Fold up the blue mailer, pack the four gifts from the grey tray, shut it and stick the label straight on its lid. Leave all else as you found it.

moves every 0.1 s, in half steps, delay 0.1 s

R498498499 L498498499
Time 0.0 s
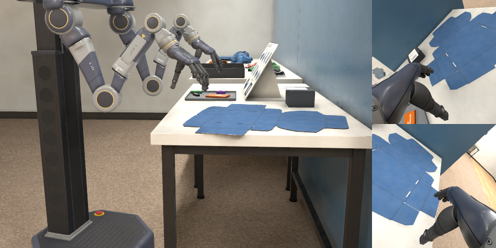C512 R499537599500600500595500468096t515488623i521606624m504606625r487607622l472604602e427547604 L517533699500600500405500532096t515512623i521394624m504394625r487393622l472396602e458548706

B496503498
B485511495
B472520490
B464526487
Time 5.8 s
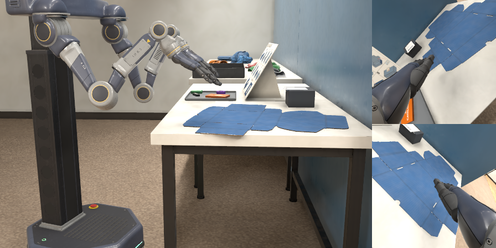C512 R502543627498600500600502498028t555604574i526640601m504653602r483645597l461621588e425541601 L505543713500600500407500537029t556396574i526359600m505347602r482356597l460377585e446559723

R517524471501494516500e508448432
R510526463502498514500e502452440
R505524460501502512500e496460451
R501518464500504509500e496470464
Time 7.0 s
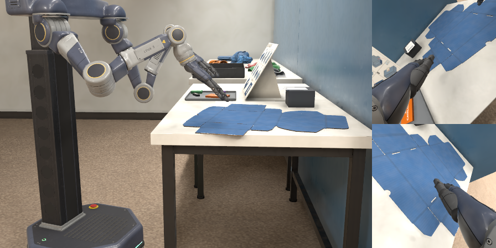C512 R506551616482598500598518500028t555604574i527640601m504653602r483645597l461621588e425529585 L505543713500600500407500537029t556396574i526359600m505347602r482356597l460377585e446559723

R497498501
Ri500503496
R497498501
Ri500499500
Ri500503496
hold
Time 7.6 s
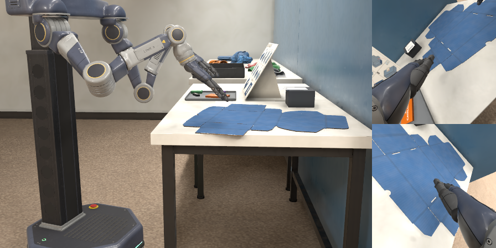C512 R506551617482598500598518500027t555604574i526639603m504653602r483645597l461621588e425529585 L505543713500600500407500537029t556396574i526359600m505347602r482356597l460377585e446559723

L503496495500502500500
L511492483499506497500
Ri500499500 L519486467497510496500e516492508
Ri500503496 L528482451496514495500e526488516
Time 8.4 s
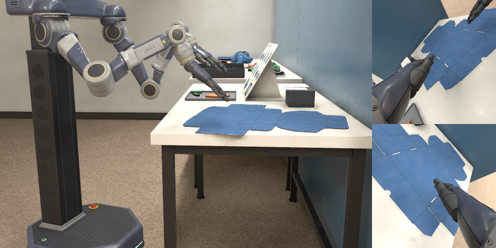C512 R506551617482598500598518500028t555604574i526641600m504653602r483645597l461621587e425528585 L516537694504600497415505553029t556396574i526359600m505347602r482356597l460377585e457552728

Ri501503496 L528490415500520500500e549462528
R497498501i501503496 L525500423503518504500e549456532
L520512431503512506500e546452533
L519522447506508510500e542452536
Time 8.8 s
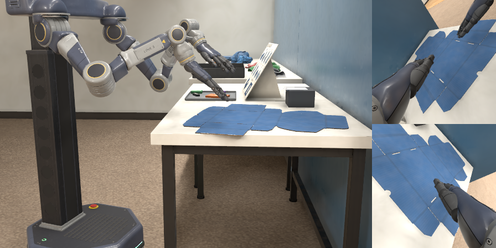C512 R506551617482598500598518500028t555604574i526640601m504653602r483645597l461622587e425529585 L522537677500600499423501563029t556396574i526359600m505347602r482356597l460377585e467543734

L518530462508504511500e539450534
L519536476508498511500e533450533
Rl500500499 L521538491508494511500e526454532
Rl499501498 L520536501509492509500e522458527
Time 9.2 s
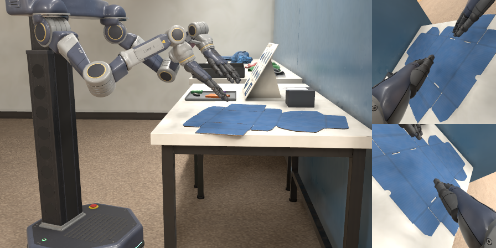C512 R506551617482598500598518500028t555604574i527640601m504653602r483645597l461621587e425529585 L526545672491599506423490563029t556396574i526359600m505347602r482356597l460377585e475532741

Rl500500499 L516532508507492508500e518464523
Rl500500499 L514524512506492505500e511472517
L511516510503494504500e508480511
Rl500501499 L503508506502496501500e503490506
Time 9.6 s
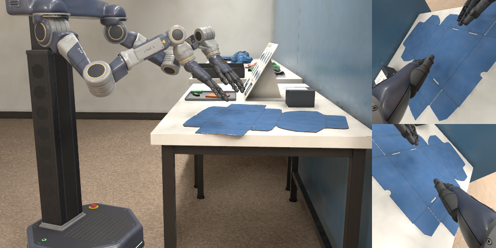C512 R506551617482598500598518500028t555604574i527640601m504653602r483645597l461619590e425528585 L529551674486599510420483558029t556396574i526359600m505347602r482356597l460377585e478526745

Rl499503496 L499502502
hold
hold
Rl499503496
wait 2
L496496500
hold
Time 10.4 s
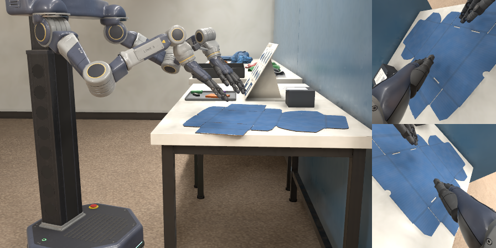C512 R506551617482598500598518500028t555604574i527641601m504653602r483645597l460620589e425529585 L530551674486598510420483557029t556396574i526359600m505347602r482356597l460377585e478525746

hold
hold
R496532500 L496534503
R495566502498498499500i500499500 L495566504
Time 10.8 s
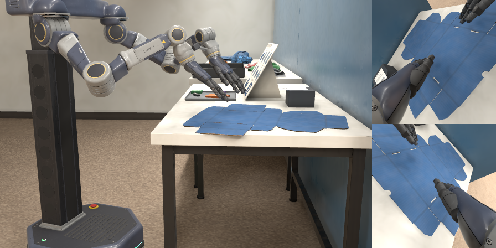C512 R506554617482598500598518500028t555604574i527641601m504653602r483645597l460620589e424530585 L529554674486599510420483557029t556396574i526358600m505347602r482355597l460377585e477527746

R495578502i500503496 L495578504
R496568503 L496568503500502500500
R496556503 L497556501e485520503
R497542501 L497542501
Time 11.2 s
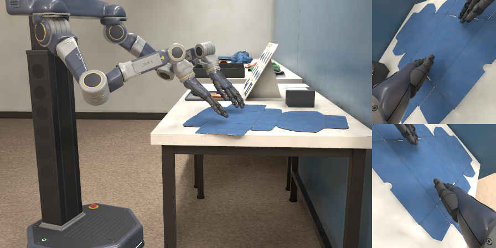C512 R505569617482598499598518501028t555604574i526641601m504653602r483645597l460620588e420537587 L529569675486598510421482558029t556396574i526358600m505347602r482355597l460377585e472534747

R498522499 L497522501
hold
R498506499i500499500
Ri500503496m500497503
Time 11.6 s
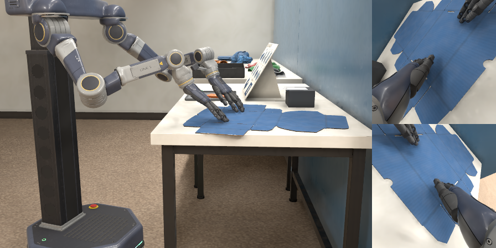C512 R505571617484599499599516501029t555604574i526641601m504655600r483645597l460620588e418539588 L529571675487599510420484558030t556396574i526358599m504345599r482355597l460377585e471535747

Rm500497504
Ri501504494m500497504 Lm500503504
R494504499 L494504499
R470504498500498504500i500500499 L469504499502496505500m500504505
R443504497500496504500i500499500m500496505e462518487 L439504500502494505500
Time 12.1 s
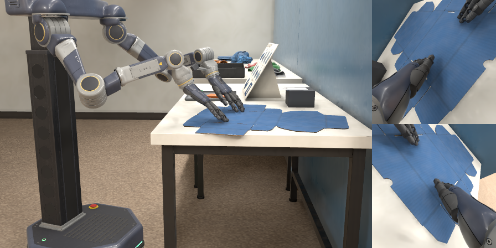C512 R505571617485599499599515501030t555604574i527642600m505656599r483645597l460621588e416540587 L528571675488599509420485558030t556396574i526358599m503344599r482355597l460377585e470536748

R429504497500494504500i500501498m500494506e451522486 L422504502503494504500m501506507
R425502497502494505500i500503497e451524490 L419504503503494504500m501506508
R427504498502492505500i500503496 L422504502503494504500i501500499m501507508
R429504497500492504500i500504495m499495505 L425504501m501506507
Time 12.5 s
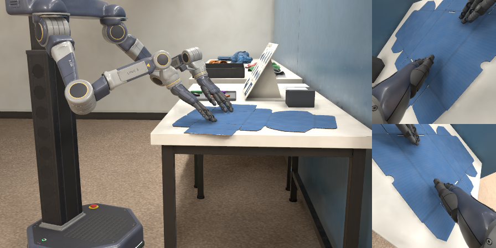C512 R491571616485599499599515506029t555604574i526641600m505654600r483645597l460621588e404546585 L513571675488599508417485554031t556396574i526358599m504344599r482355597l460377585e462543751

R429504497499494506500i501504495 L425504501503496506500i500500499m501505506
R428504496499494506500i501503496m500495506 L422504502503494506500i500497497m501506507e476518503
R428504496500492504500i501503496m500496505 L422504502503494506500i500497496m501507508e476516503
R428502496502492505500m500494506 L424504503503494506500i500497496m501508509e475518500
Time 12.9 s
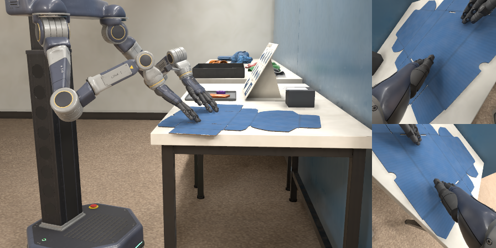C512 R476571615486599498598515511030t555604574i527643598m504655600r483645597l460621588e392552587 L498571674487599507415485550030t556396574i526359600m504345600r482355597l460377585e455548752

R428504496501494507500i500502498m500494507 L422504502503494506500i500497496e472520497
R428504496499494506500m501494507 L422504502503494504500m501508508e471520496
R427504498499492506500i500502497 L424506503503494504500e471520494
R427504498499492506500m501493508 L424506503503494506500i501497496e474518493
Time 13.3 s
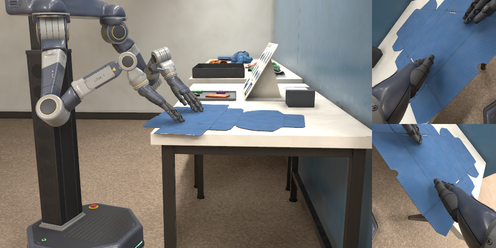C512 R462571614486599497598514515031t555604574i527644597m504655600r483645597l460621588e379557594 L482571674487599506412486546029t556396574i526358599m505346602r482355597l460377585e448552751

R428504496499492506500i500500499m501493508e445518541 L422506502503496506500m501507507
R432504496499494506500i500499501m501492509e450514544 L421506504503496506500
R455504499 L423504505503494506500m501508508
L428504503503494506500i500497496
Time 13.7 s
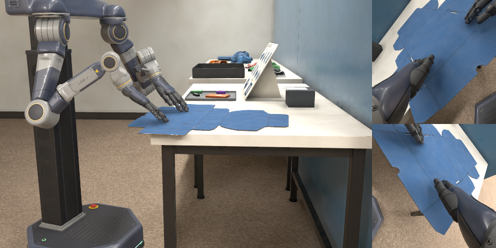C512 R448571614486599496597514520030t555604574i527644596m504654602r483645597l460621588e368561603 L466571674487599506411485543029t556396574i527358599m505346601r482355597l460377585e442555751

R494506499501498507500 L453506503m500508509
Lm501508509
R496508500
Li500498497m502509509
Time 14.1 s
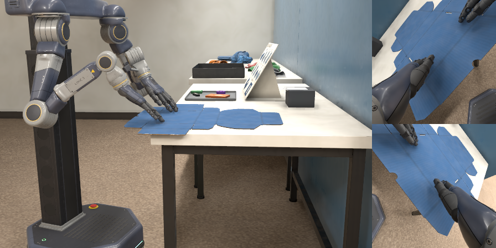C512 R448571614486599497597514520029t555604574i527644597m505653603r483645597l460621587e368561603 L459571675486599506410485540030t556396574i526358599m503346601r482355597l460377585e441556750

R495506502499500506500m500494506 L495504502i500498498m502509509
R496502500m500495505l500500499 L496500503i500497496
R496494503 L503488504i500498497m503509509
R491478522500496504500 L520458510501504503500i501498497
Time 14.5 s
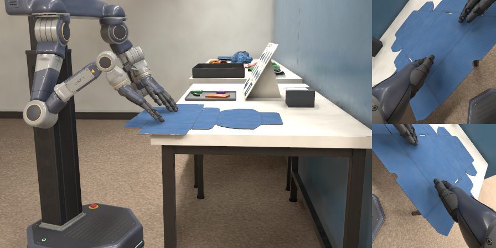C512 R448570614486599497597515520029t555604574i527644597m505652604r483645597l460621588e369561602 L459570675486599506410485540029t556396574i526357598m504348603r482355597l460377585e441556749

R482468543500492500500m500497503l500503496 L539434520499510502500m501506506
R475482561500490496500m500502498 L556450536496518498500m499496496e504492513
R469500572501488494500m500505495e475508534 L566482546494526495500i500498497m498493493e466496548
R468506578502486492500e464492488 L573502554490530493500m498492492e451494564
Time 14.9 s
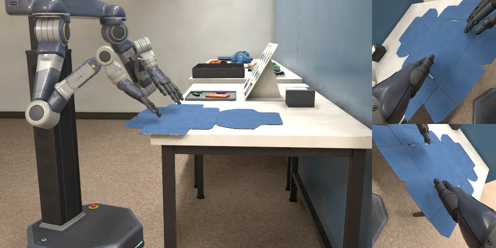C512 R444566624488599496596513526028t555604574i527644597m504650606r483645597l461620588e368562605 L469561680487599506414486550026t556396574i527358599m506353608r482355597l460377585e441555751

R466510582504486493500m500503497e465480455 L581508556489534492500i500498498
R474508559505490496500e477482466 L585510553490536493500i500497496m500498498e465488545
R487504525l499502497 L589510551490534493500e483488529
L590512549489534490500e501482528
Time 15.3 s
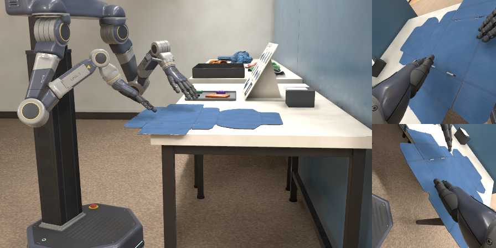C512 R438568638492600497594508534030t555604574i527644597m504654602r483645597l461621588e363558598 L487562692493600501430494571030t556396574i527357598m504347602r482355597l460377585e434553762

L590512549489534490500
R497498501500500500500 L590510549489534490500i500498498
R497498501 L591510545489536492500i501497497
L595510543489536492500
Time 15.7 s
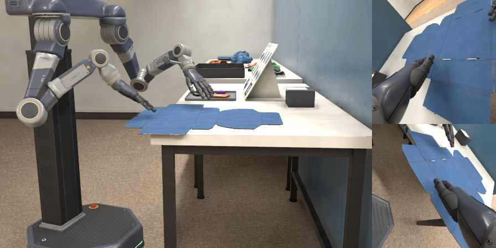C512 R438568638492600497594508534030t555604574i527644597m504654602r483645597l461620588e363558598 L507565702498600494450504586030t556396574i526357598m504347602r482355597l460377585e441546768

L596510541489534490500i500498497
L596512537489534490500
L595516534489534490500
L583530518490530493500i500498498
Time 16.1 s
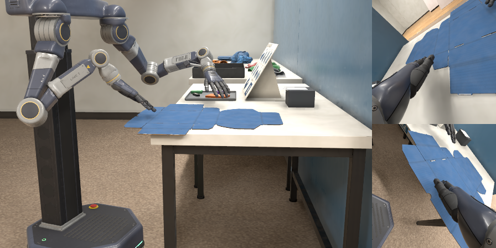C512 R438568638492600497594508534030t555604574i527644597m504654602r483645597l461620588e363558598 L529567710501599485475515596030t556396574i526357597m504347602r482355597l460377585e457537766

L569546502493526496500
R498504499 L551550493495522497500i501498497e563474440
R498516499 L528532494i500500499
R498526499 L505512498499502497500i500501501
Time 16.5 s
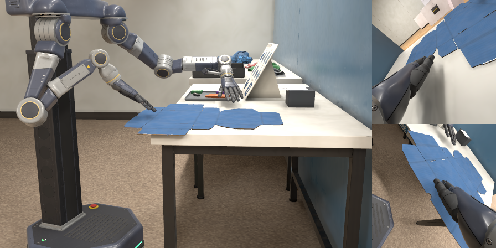C512 R439569638492600497594508534030t555604574i527644597m504654602r483645597l461620588e362557597 L543576711500598479494521598031t556396574i527355595m504347602r482355597l460377585e470531756

R496524500 Li500502502
R497516501e494488477
R498514499e500488473 Li500501501
R499516497e500488475
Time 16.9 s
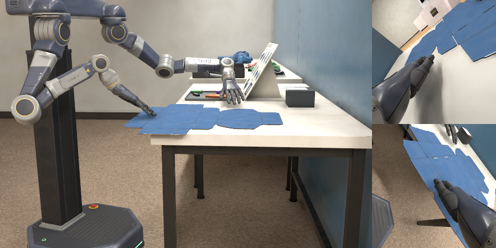C512 R438573638493600497594508534031t555604574i527644597m504655601r483645597l461621588e360554591 L543577711502598479494521598030t556396574i527357597m504347602r482355597l460377585e469532756

R498518499m500498502e498490486
R498518499
Rm500497503
L498498499
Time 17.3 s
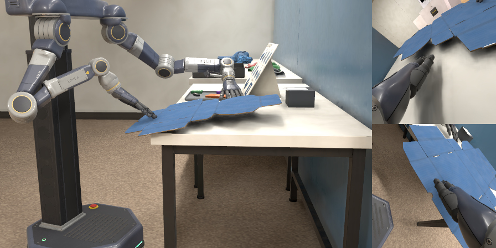C512 R438576638494600497594507534031t555604574i527644597m505656599r483645597l461621588e358552588 L543577711502598479494521598030t556396574i527357597m504347602r482355597l460377585e469531756

Rm500496504
hold
hold
hold
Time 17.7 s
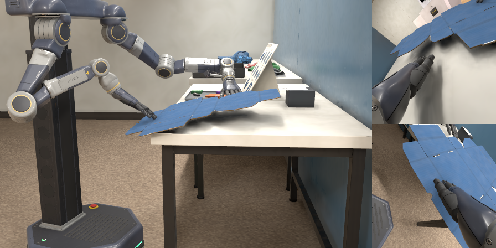C512 R439576638494600498594507534031t555604574i527644597m505655599r483645597l460621588e358552588 L543577711501598479494521598030t556396574i527357597m504347602r482355597l460377585e469531756

L500504466496508500500
Rm499496505 L500508430488514501500
L501508412487518500500
L501508415487516500500
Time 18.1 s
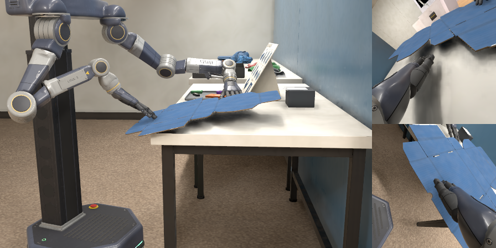C512 R439576638494600498594507534031t555604574i527644597m505655599r483645597l460621588e358552588 L544578701499596474500526596030t556396574i527357597m504347602r482355597l460377585e474531749

Rm499495506 L500504421484514496500
L499500429480510492500
Rm499495507 L495494445476504485500
R496502498m499494507 L493490462475498483500
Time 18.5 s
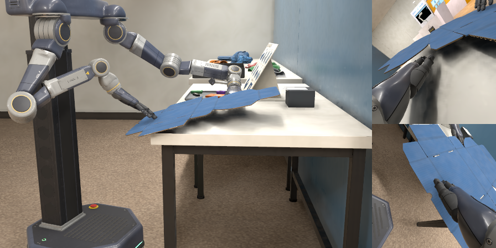C512 R439576638494600498594507534030t555604574i527644597m504655600r483645597l460621588e358552588 L544579684500592461511539592030t556396574i527357597m504347602r482355597l460377585e476532740

R498484499 L496492482483498489500
R504468502m499495505 L498496495493498496500
R517464511501500498500 L498498499498500499500
R533472524503500490500m501503497
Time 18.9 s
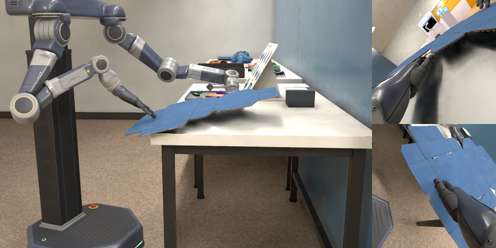C512 R440572638493600498594507534028t555604574i527644597m504649607r483645597l460621588e363556593 L544578680507588452512547588030t556396574i527357597m504347602r482355597l460377585e473535740

R556492540505500482500m501504496e530526547
R574510552508500475500m501504496e523522546
R584518560510500472500e519520546
R586518560509500469500l500500499e518520552
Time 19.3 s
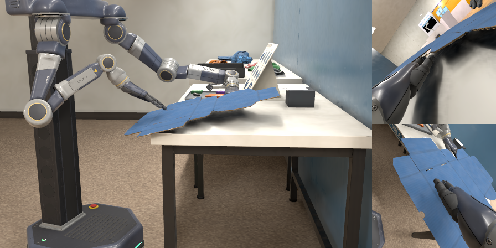C512 R454571648507600503594493534030t555604574i527644597m505653602r483645597l460621587e369561603 L544578680507588452513547587030t556396574i527357597m504347602r482355597l460377585e473535740

R588518561509500469500e516518560
R583520557510500472500
R557534539507500481500m500500499l499503496
R528548519504500488500
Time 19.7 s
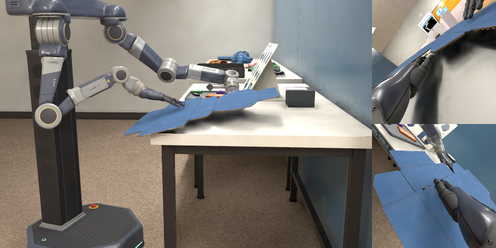C512 R472576661526596510590473533030t555604574i527644597m505654602r483645597l461619590e371564615 L544578680507588452513547587030t556396574i527357597m504347602r482355597l460377585e473535740

R511554506m500501499
R500554500m500498502
R496540498r500498503l500502497
R495526497m501495506r501496504l500501498 Li500498497
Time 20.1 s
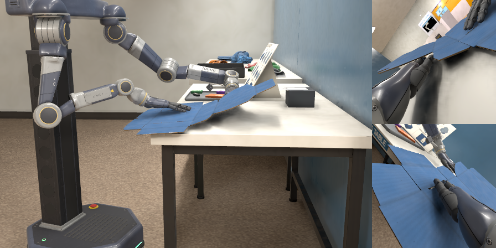C512 R475584663532594511589466532033t555604574i527646594m504657597r482648594l460622586e371563608 L544578680507588452513547588029t556396574i527358599m504347602r482355597l460377585e473535740

R495516497i500497504m501496505r501497504l500501498 Li500497497
Ri500496505r501496505l500501498
Rm501494507r501495505l500501497 L496494498498500499500i500497497
Rr501496505l500501497 L490482486492502494500i500498497e492506507
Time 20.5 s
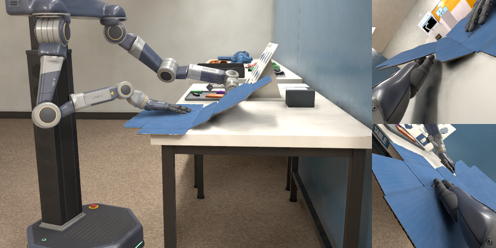C512 R475585663533594511588465532033t555604574i527646594m504657598r482647595l460622586e371563607 L544578680507588452513547588030t556396574i527356597m504347602r482355597l460377585e473535740

Ri500495505m501494508r501496505l500501497 L484470474486506488500i500499498e488512505
Ri500495506m501493508r501495506l500501497 L489462478487516482500t499499500i501499498e504498497
Ri500495506m501492509l499501496 L498458487493522478500
Ri500495506l499502495 L498456495494522477500t499499500
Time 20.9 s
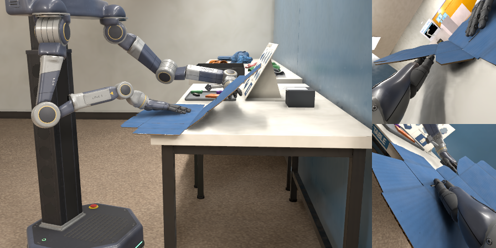C512 R475585662533594512588465532032t555604574i527645595m504656599r482646596l461622586e371563607 L542572676512582445525552582030t557397575i526357597m504347602r482355597l460377585e473535741

Ri500494506m502492508r501495505l499501497 L493454496492522476500t499499499
Rm502492508r501495506l500500501 L483452498494520477500t497498499
Rm502492509l500499503 L473450500498520478500
Rr502495505 L461446505507522483500t495497498
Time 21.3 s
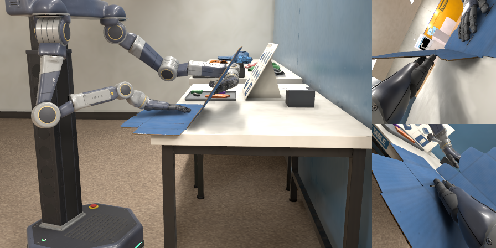C512 R476584662534593512588464532030t555604574i526644596m504654600r482645597l460624583e371563607 L540562675518578439547548575032t560398575i527357597m504347602r482355597l460377585e473534742

Ri500494506m502492509 L452444506514524487500t494496498
L440454507514520491500t492495498e489500530
Ri501494507m503491509r502495505 L428468508510514494500i502498498
Ri501495506r502494506 L418486511505508498500t491497499
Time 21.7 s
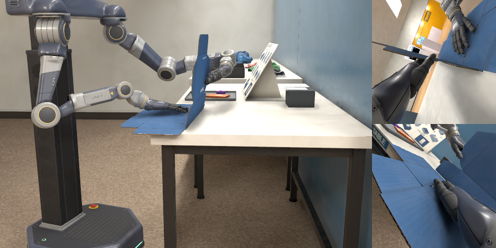C512 R476584662534593512588464531030t555604574i527643597m504654601r482645597l460623585e371563607 L529553677517581443562535570030t559397573i525358598m504347602r482355597l460377585e470535749

L410500512t492497499
Rr501495505 L409514511t492497499i504497496
Ri500495505 L412526508i504497496e431548516
Rr501496505 L418542509t494498500i505497496
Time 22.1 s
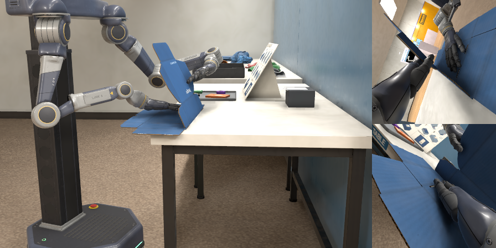C512 R476584662534593512588464531030t555604574i527643597m504654602r483644598l460623585e371562607 L511554679517581444564534569029t555396573i524357597m504347602r482355597l460377585e455547753

L430548509502502501500t494498500i505498498
Ri500496505 L457530505t494498500i505499499
Rm502491509 L484510501i506499500
Lt497499501
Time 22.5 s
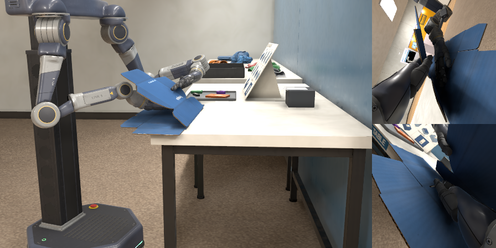C512 R475584662534593512588464531030t555604574i527643597m504654601r483644598l460623585e371562607 L499561681517581444564535569029t551394573i524355595m504347602r482355597l460377585e445553752

Ri500496504 L496502498i507500500
Lt499500501i508501500
Ri499497504 Lt501500500i508501501
Ri499496504r501496504 Li509501500
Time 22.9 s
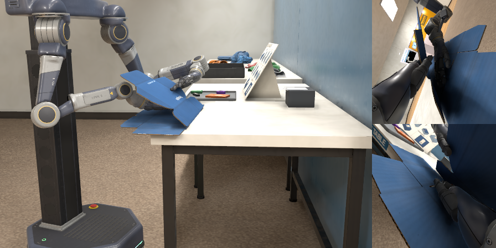C512 R476584662534593512588464531030t555604574i527643597m504653602r483644598l460623585e371562607 L499561681516581443564535568029t552395575i525355595m504347602r482355597l460377585e445553752

Ri499496504 Lt501500500i508501500
Lt501500500i508501500
Lt498500500i508500499
Rm502491510 Lt497499500i507501500
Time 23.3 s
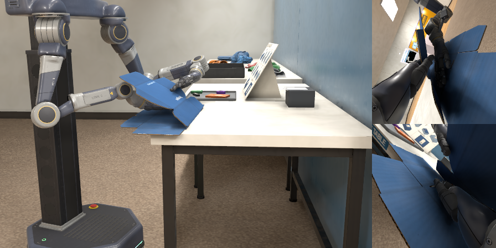C512 R476584662534593512588464532030t555604574i527643597m504654601r483644598l460623585e371562607 L499561681516581443564536568030t555396574i527356597m504347602r482355597l460377585e445553752

Lt499500500i507500498
Rr501497504 Li507501499
Rm502491509 Lt501500500i507500499
Rm502492509 Lt500499500i507499497
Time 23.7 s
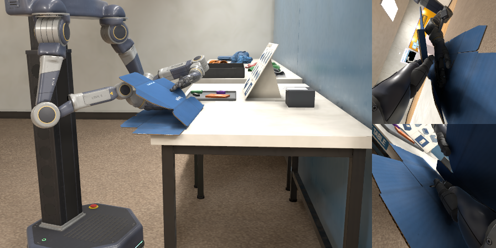C512 R475584662534593512588464532030t555604574i527643597m504654602r483645598l460623585e371562607 L499561681516581443564536568030t555396575i527357597m504347602r482355597l460377585e445553752

Rr501497503 Li506499497
Lt499499499i506499496
Rm502488511 Li506499497
Rm502487512 Li506498494
